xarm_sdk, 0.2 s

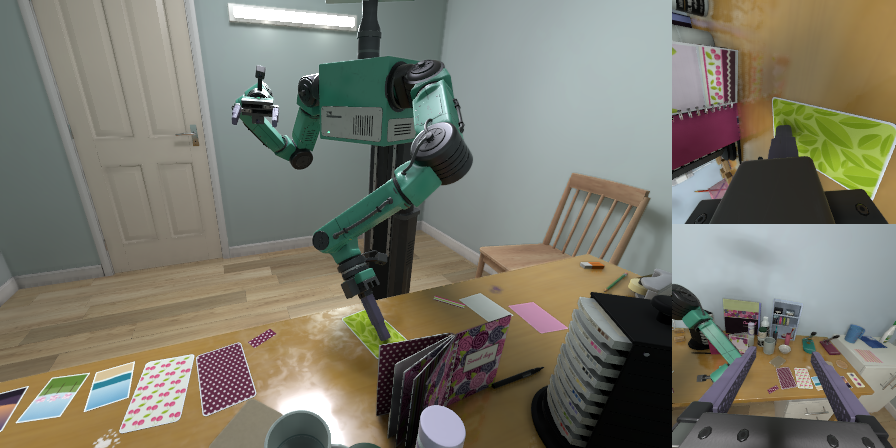R 381 -71 439, 58 78 -25, 81 -58 7, 80. L 343 312 17, 10 68 -73, -11 -72 -69, 0. Camera 788 608 482, -66 -66 -37, -71 71 0
right.set_servo_cartesian([380.7, -70.9, 438.9, 164.7, -74.7, 69.2])
right.set_gripper_position(850)
left.set_servo_cartesian([343.2, 311.6, 16.5, -136.5, 0.0, -8.7])
left.set_gripper_position(0)

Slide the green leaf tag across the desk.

right.set_servo_cartesian([380.5, -71.0, 439.0, 164.4, -74.7, 69.6])
left.set_servo_cartesian([342.6, 311.3, 14.9, -136.6, 0.0, -8.7])
